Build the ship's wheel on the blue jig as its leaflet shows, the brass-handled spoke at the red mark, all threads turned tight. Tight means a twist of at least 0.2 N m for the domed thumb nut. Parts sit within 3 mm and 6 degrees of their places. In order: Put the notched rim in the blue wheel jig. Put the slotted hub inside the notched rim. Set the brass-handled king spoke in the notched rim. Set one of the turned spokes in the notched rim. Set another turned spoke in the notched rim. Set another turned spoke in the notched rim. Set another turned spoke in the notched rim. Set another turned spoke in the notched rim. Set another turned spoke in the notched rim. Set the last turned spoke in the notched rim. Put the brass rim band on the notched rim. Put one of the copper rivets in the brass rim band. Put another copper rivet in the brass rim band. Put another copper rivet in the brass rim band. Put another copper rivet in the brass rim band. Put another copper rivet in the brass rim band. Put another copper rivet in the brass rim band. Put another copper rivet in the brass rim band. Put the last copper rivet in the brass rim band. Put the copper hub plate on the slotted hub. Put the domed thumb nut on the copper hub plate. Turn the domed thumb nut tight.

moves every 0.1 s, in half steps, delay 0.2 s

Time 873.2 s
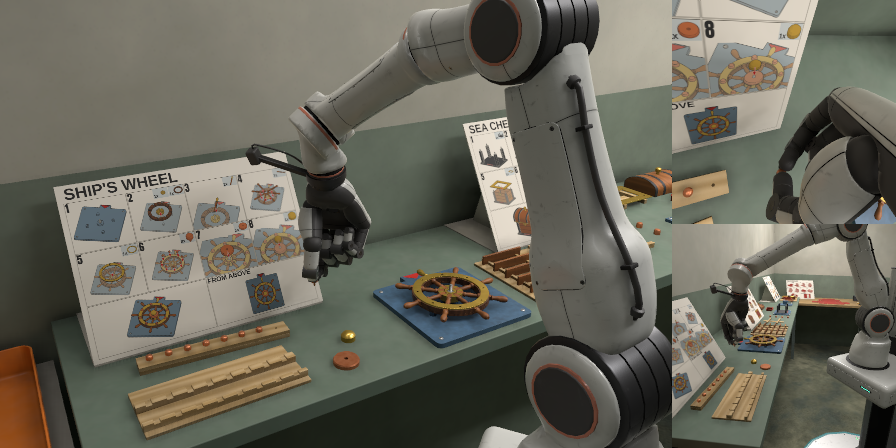C523 R491629493488592463527539588000t524553655i526578656m509564589r486561579l469559572e548513408

R617494559497492499500
R619500558499492498500
R617506559499492498500
R616514557499492498500
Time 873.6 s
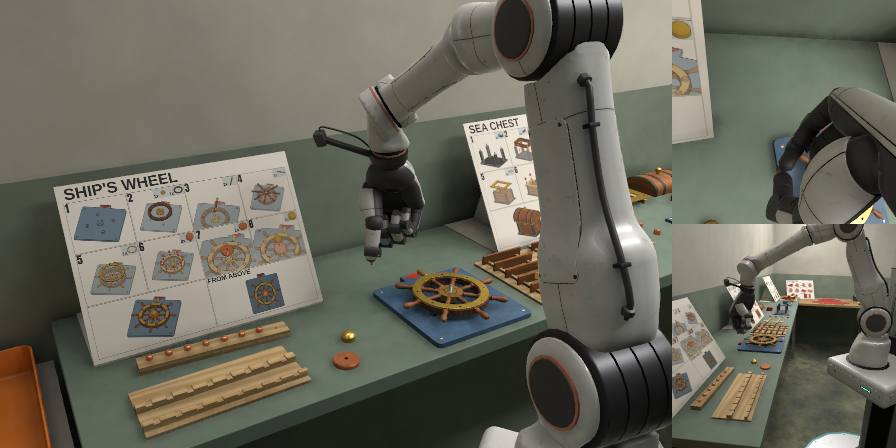C523 R520625508490591459520542588000t524553655i526578656m509564589r486561579l469559572e555513412

R610526553499492498500
R596536546499494498500
R568542533499496498500
R540542519
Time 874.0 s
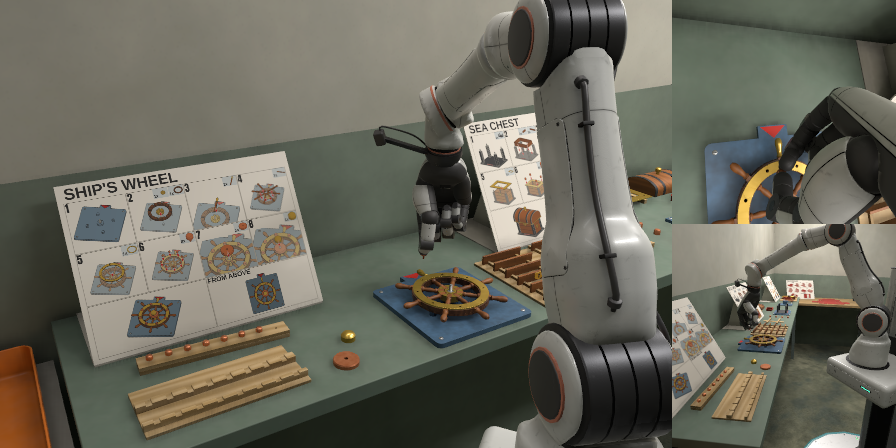C523 R545630521493590457514544589000t524553655i526578656m509564589r486561579l469559572e561517422

R513524505
R499506498
hold
hold
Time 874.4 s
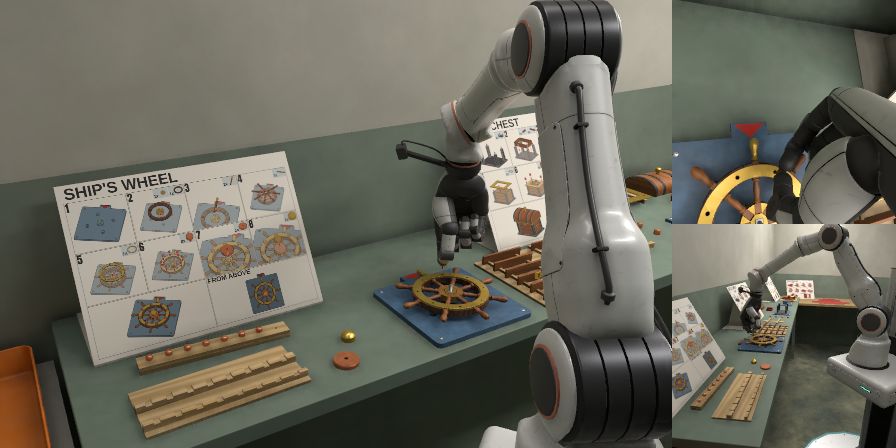C523 R553637525493589456513545588000t524553655i526578656m509564589r486561579l469559572e564521429

hold
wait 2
R498498496
hold
hold
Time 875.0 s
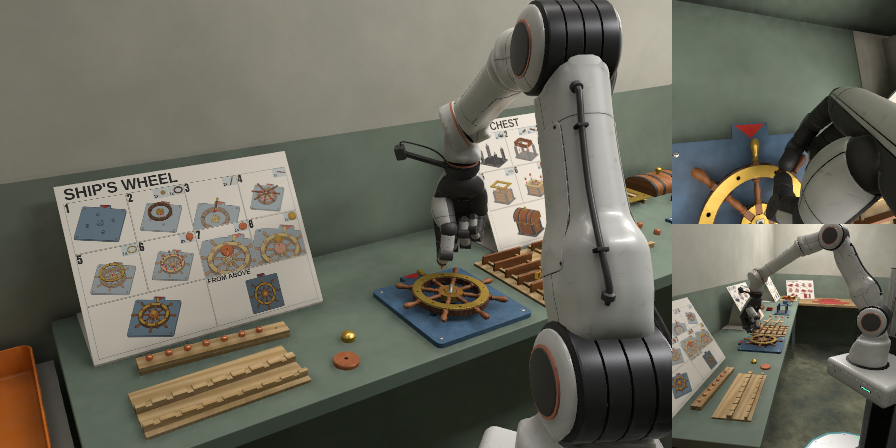C523 R552637525494590456514544589000t524553655i526578656m509564589r486561579l469559572e563521428

R499498498
hold
R499500498
R501506497
R502508495
R502508495
R501506497
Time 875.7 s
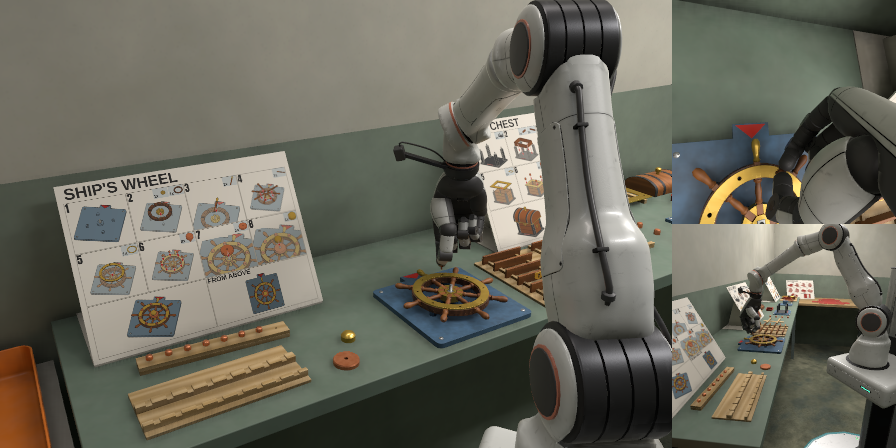C523 R552637525494590456514544589000t524553655i526578656m509564589r486561579l469559572e563521428

R500504500
R499502498
R499502498
R499502498
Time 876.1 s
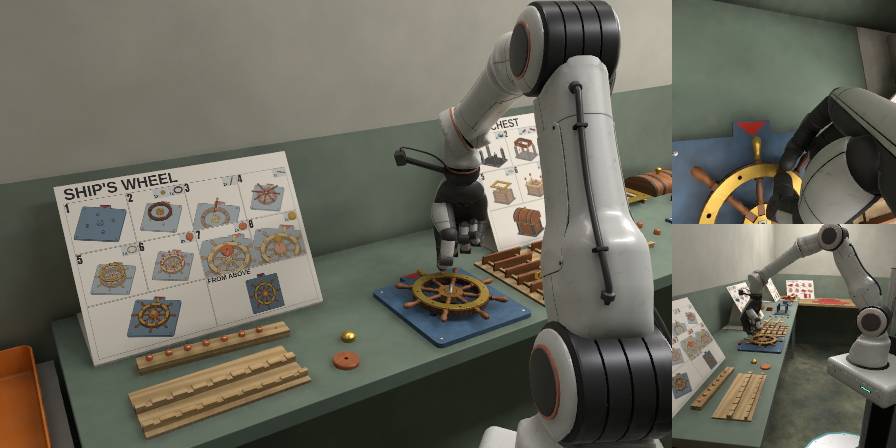C523 R552639524494590456514544589000t524553655i526578656m509564589r486561579l469559572e563521429

R499502498t501507496i501496499
R499502498
R499502498
hold
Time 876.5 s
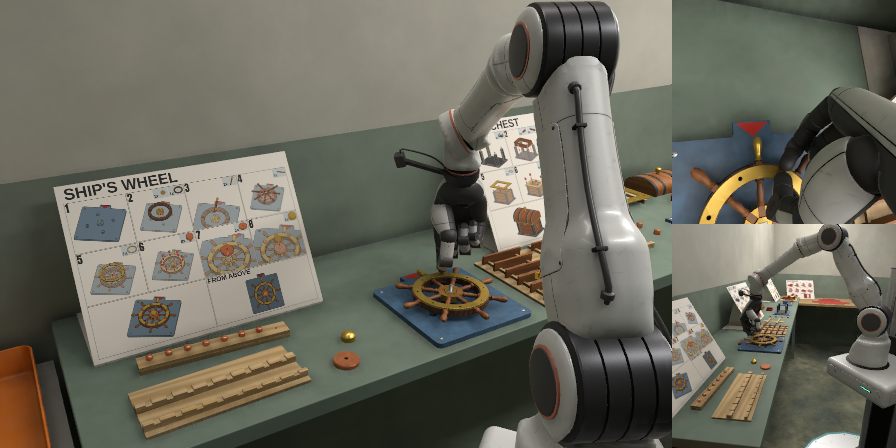C523 R552640524494590456514544589000t524553655i526578656m509564589r486561579l469559572e563521429

hold
Rt501506497
Rt500502499i500498500
Rt500499500i500501500
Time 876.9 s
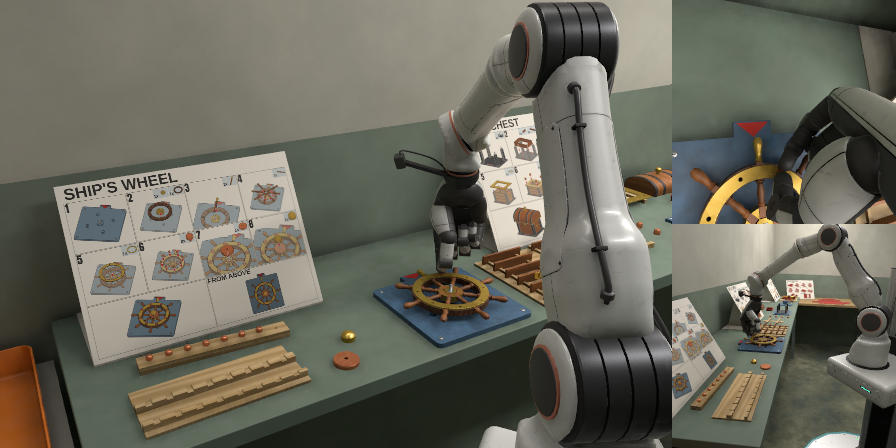C523 R552641524494590456514544589000t524553655i527578657m509564589r486561579l469559572e563521430

Rt500499500
Rt500498500i500502500
Rt500497500i500503500
Ri499505500m500498507r500498506l501498505
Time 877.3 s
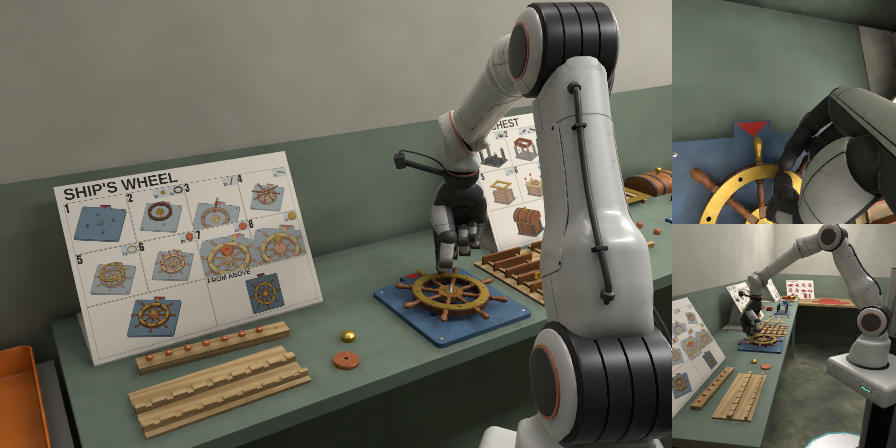C523 R552641524494590456514544589000t524552655i527579657m509564589r486561579l469559572e563521430

Rm500499508
Rm500499507r500498506l501498505
Rm500500505r500498504
Rm499499506r500498504l500500504
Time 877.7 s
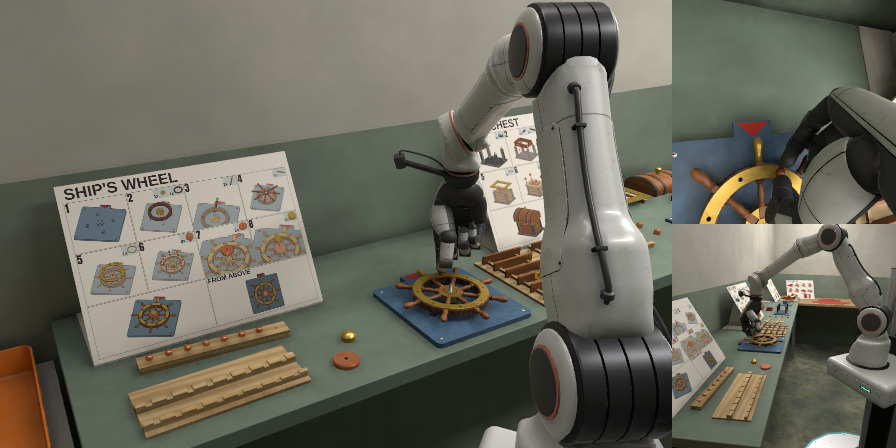C523 R552641524494590456514544589002t524550655i526583657m509562595r486559584l469557576e563521430

Rm499500503r500498504l500500504
Rm500500503r500500503l500500502
Rm500500503r500500503l500500502
Rm500500503r500500503l501500502
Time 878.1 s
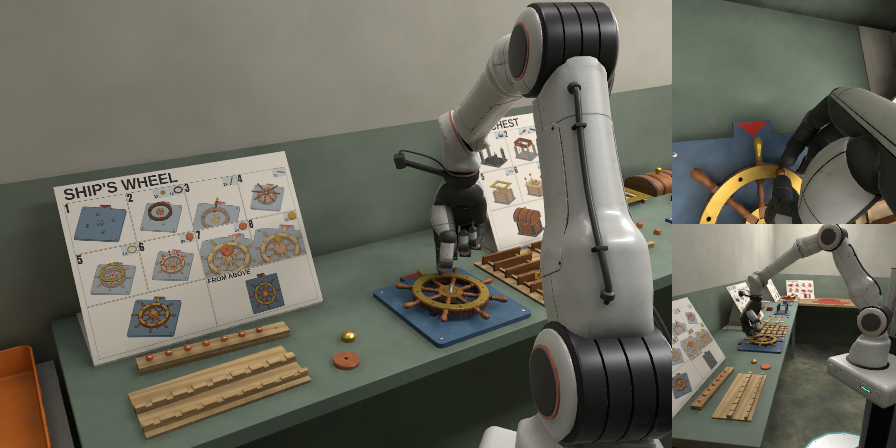C523 R552641524494590456514544589003t524549655i526584657m509562601r486556590l469556582e563521430

R501496497t500498500i499501500m500500503r500500503
R498482496l501499502
R495464494t500499500
R472452482504500500500
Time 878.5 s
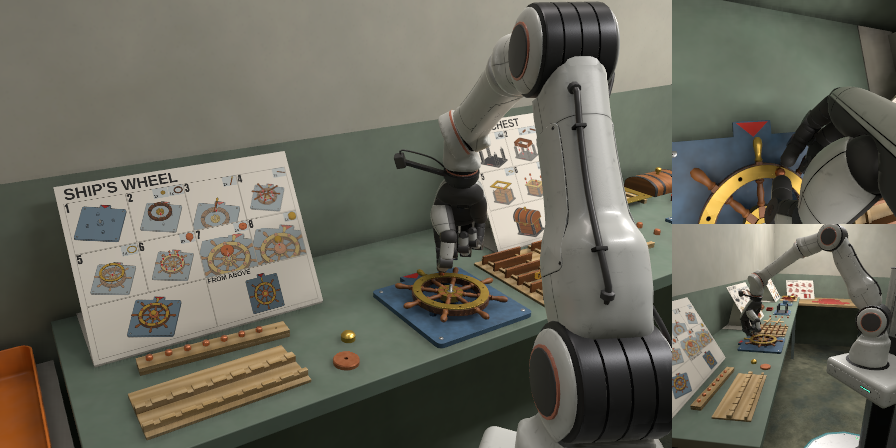C523 R552640524494590456514544589004t524549655i525585657m509561605r486557594l470556584e563521429

R441448467506502499500
R412454452508506499500
R395466442510508498500
R388478437510506498500
